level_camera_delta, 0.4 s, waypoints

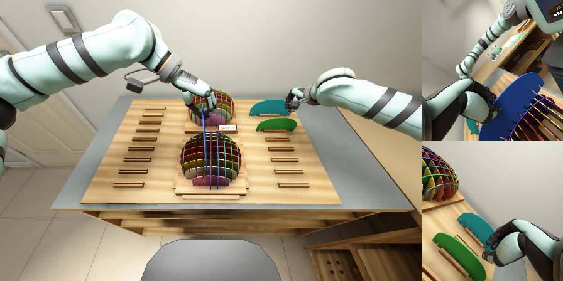R 292 378 454, 0 99 12, 0 -12 99, 11, tips 12 28 104, 17 51 105, 3 52 105. L -23 271 300, 13 99 -6, -98 14 12, 0, tips 15 -37 101, 19 -47 103, 5 -45 101. Base. Head 0 45. Camera 1369, 0 78 62, 100 0 0

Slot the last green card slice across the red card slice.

R500505500500501500504t501497500i500503500m500502500 L499503501501502502500t501487494i499508496m499505496 B500500500 E500500
